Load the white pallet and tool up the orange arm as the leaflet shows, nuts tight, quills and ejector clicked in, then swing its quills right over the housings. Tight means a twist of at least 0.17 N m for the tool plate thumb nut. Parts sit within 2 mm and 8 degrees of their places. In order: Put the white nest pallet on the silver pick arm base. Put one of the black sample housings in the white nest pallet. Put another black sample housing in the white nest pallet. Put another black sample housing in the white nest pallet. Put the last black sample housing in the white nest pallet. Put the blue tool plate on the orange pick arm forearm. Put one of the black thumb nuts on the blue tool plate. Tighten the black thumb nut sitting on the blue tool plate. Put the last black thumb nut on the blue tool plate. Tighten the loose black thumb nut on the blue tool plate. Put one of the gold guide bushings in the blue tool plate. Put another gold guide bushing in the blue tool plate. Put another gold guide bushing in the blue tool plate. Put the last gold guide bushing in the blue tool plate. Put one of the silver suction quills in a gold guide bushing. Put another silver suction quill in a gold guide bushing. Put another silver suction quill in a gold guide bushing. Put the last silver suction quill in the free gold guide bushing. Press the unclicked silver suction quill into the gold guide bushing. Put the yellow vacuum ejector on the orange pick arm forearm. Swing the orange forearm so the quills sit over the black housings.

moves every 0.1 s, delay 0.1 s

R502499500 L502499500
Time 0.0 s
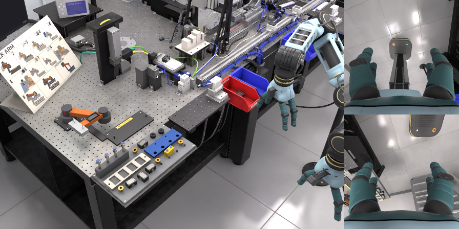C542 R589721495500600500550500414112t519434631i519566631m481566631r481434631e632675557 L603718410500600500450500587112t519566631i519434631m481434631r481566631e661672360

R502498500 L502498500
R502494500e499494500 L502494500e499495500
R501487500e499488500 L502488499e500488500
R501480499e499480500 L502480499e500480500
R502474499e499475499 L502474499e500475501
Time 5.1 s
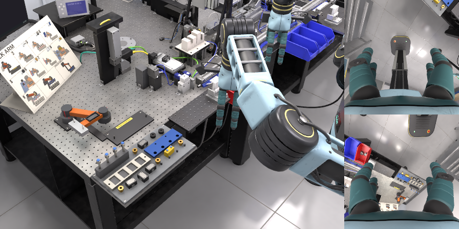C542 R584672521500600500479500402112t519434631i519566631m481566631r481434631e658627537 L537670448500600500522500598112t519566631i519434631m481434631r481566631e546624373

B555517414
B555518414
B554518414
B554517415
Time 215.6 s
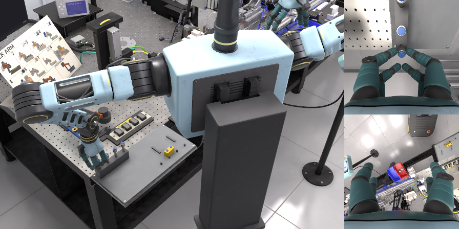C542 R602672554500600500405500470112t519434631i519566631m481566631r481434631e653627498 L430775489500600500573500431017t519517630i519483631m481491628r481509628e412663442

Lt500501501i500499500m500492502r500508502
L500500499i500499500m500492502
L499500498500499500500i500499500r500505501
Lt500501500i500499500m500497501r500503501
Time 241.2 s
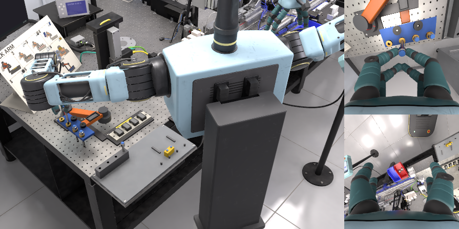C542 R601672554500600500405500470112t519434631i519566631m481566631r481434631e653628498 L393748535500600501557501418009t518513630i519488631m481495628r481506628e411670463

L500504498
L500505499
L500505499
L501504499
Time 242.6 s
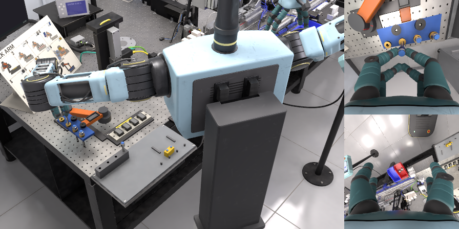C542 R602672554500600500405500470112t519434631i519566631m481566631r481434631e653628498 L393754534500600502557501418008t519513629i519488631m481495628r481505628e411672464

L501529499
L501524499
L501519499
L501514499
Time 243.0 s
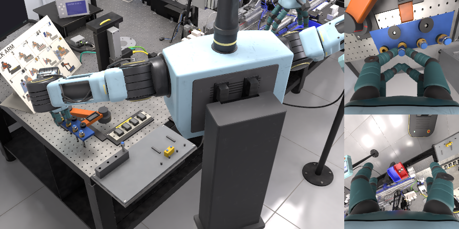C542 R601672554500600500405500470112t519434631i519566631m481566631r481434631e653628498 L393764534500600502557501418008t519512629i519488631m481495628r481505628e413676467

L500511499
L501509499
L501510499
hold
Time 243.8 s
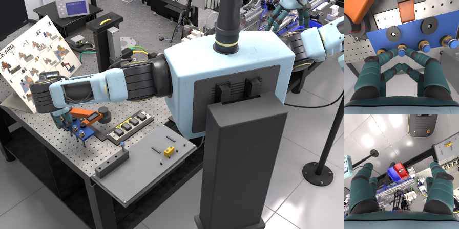C542 R602672554500600500405500470112t519434631i519566631m481566631r481434631e653628498 L393767534500600503557502418008t519512629i519488631m481495628r481505628e413677468

L500497499
hold
hold
hold
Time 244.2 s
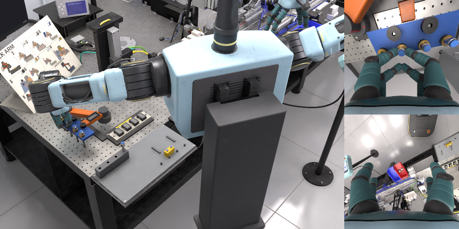C542 R601672554500600500405500470112t519434631i519566631m481566631r481434631e653628498 L393767534500600502557502418008t519512629i519488631m481495628r481505628e413677468

hold
hold
L501499499
L501500499
L501502499
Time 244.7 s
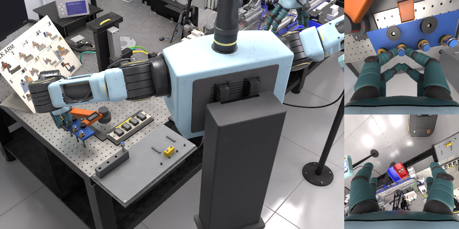C542 R602672554500600500405500470112t519434631i519566631m481566631r481434631e653628498 L393766534500600502557502418008t519512629i519488631m481495628r481505628e413677468

L501504499
L501507499
L501510499
L500512499
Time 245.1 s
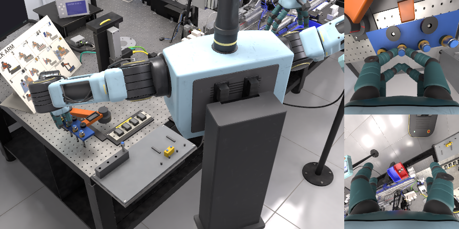C542 R602672554500600500405500470112t519434631i519566631m481566631r481434631e653628498 L393767534500600502557502418008t519512629i519488631m481495628r481505628e413677468

L500513499
hold
L500509499
L500503498
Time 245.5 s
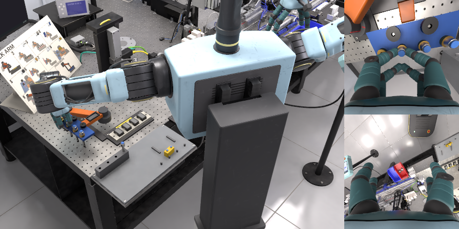C542 R603672553500600500405500470112t519434631i519566631m481566631r481434631e653627498 L393767534500600503557503418008t519512629i519488631m481495628r481505628e413677468

L500499498
L500497499
hold
hold
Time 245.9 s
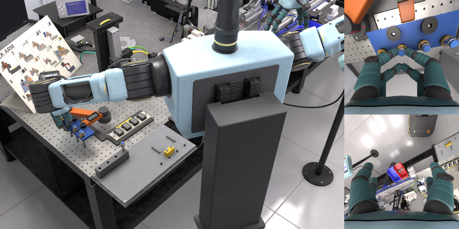C542 R602672554500600500405500470112t519434631i519566631m481566631r481434631e653628498 L393767534500600502557502418008t519512629i519488631m481495628r481505628e413677468

L501498498
hold
hold
hold
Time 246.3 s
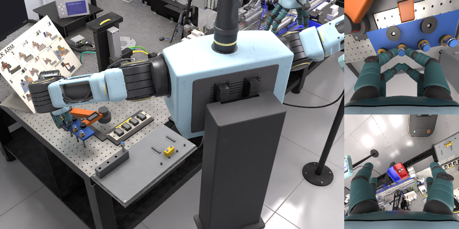C542 R602672554500600500405500470112t519434631i519566631m481566631r481434631e653628498 L393767534500600502557502418008t519512629i519488631m481495628r481505628e413677468

L501501499t499471483i500544464m500535470r500466471
L501503499t499468479i500547457m500538464r500463465
L501507499i500547456m500538463r500462464
L501510499
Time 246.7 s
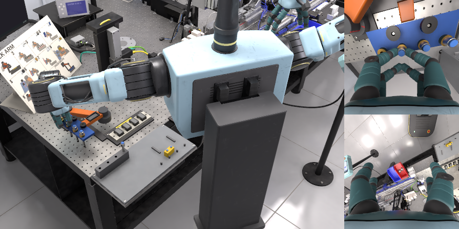C542 R602672554500600500405500470112t519434631i519566631m481566631r481434631e653628498 L393767534500600502557502418008t519512629i519488631m481496628r481505628e413677468

L501513499
L500515499
L500516499
L500514499
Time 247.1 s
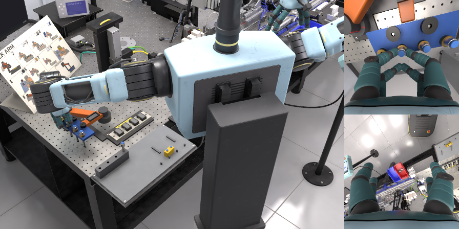C542 R602672553500600500405500470112t519434631i519566631m481566631r481434631e653627498 L393767534500600503557503418008t518512629i519488630m481496628r481505628e413677468

L500507499
L499501499
L499498499
L499497499
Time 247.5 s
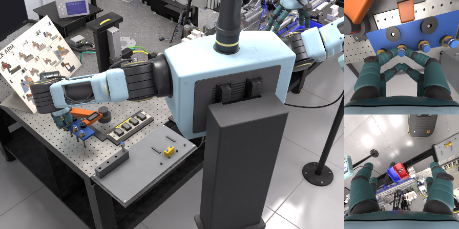C542 R602672554500600500405500470112t519434631i519566631m481566631r481434631e653628498 L393767534500600503557502418008t518512629i519488630m481496628r481505628e413677468

L500497499
hold
hold
hold
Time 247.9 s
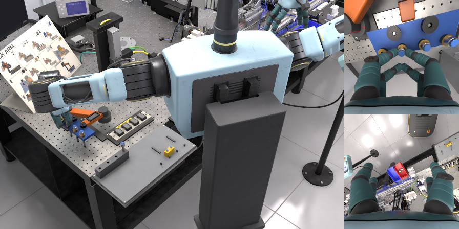C542 R601672554500600500405500470112t519434631i519566631m481566631r481434631e653628498 L393767534500600502557502418008t518512629i519488631m481496628r481505628e413677468

hold
hold
L500501499
L501503499
L501508499
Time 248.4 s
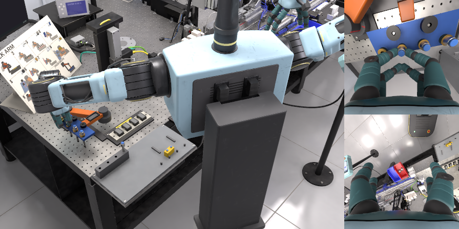C542 R602672554500600500405500470112t519434631i519566631m481566631r481434631e653628498 L393767534500600502557502418008t518512629i519488631m481496628r481505628e413677468

L501512499
L501515498
L500518498
L500518499
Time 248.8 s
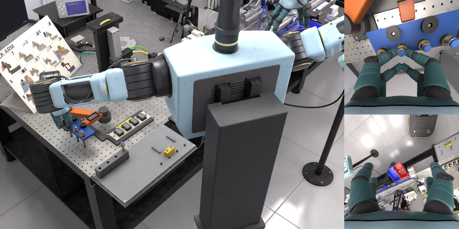C542 R602672554500600500405500470112t519434631i519566631m481566631r481434631e653627498 L393767534500600503557502418008t518512628i519488630m481496628r481505628e413677468

L500517499
L499509499
L499501499
L498498499
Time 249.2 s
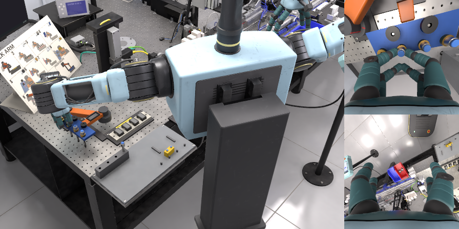C542 R603672553500600500405500470112t519434631i519566631m481566631r481434631e653628498 L394767534500600504557503418007t518511628i519488630m481496628r481505628e413678468

L499496499
hold
hold
hold
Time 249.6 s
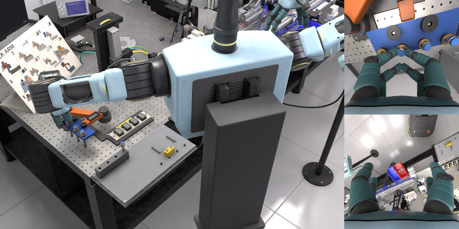C542 R601672554500600500405500470112t519434631i519566631m481566631r481434631e653628498 L393767534500600502557502418008t518512628i519488630m481496628r481505628e413677468

hold
hold
hold
L500501499t500482492i500529483m500523485r500477485
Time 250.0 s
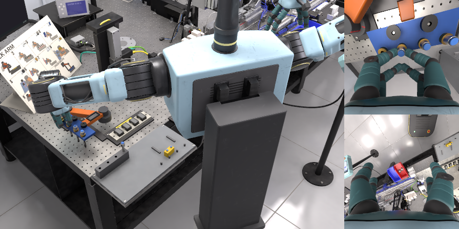C542 R602672554500600500405500470112t519434631i519566631m481566631r481434631e653628498 L393766534500600502557502418008t518512628i519488630m481496628r481505628e413677468

L500503499t500499500i500499500m500501500r500501500
Lt500502500i500498500m500498500r500502500
hold
hold
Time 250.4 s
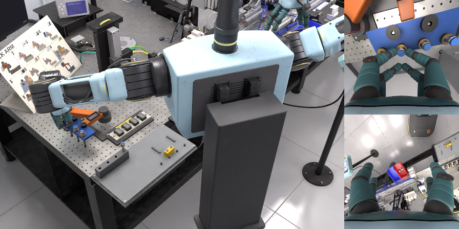C542 R602672554500600500405500470112t519434631i519566631m481566631r481434631e653628498 L393767534500600502557502418013t518514629i519485631m481494629r481508628e413677468

L500499499
L500492499
L502482499500499500500t500501500i500498500m500499500r500501500
L507466497
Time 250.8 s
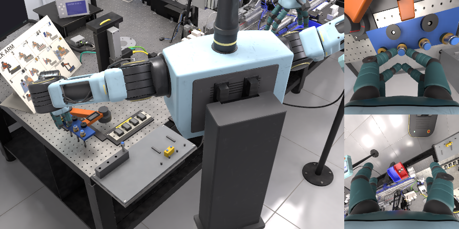C542 R602672554500600500405500470112t519434631i519566631m481566631r481434631e653628498 L393767534500600502557502418014t518515629i519485631m481493628r481508628e413677468

L516455493500497500500
L532458486500496500500i500498500m500493501r500506501
L548470479499495500500t500501501i500498500m500491502r500508502
L560483474499494499500t500502502m500491502r500508502
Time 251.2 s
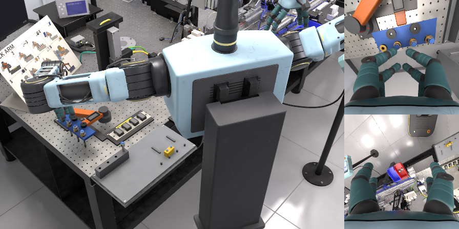C542 R601672554500600500405500470112t519434631i519566631m481566631r481434631e653628498 L399754532499600502560502420017t518516629i519483631m481489629r481511629e411671461

L567493472499494499500t500503502r500506502
L569502471499494499500i500499500m500496501
L569509471499494499500
L567517472499493499500r500502500
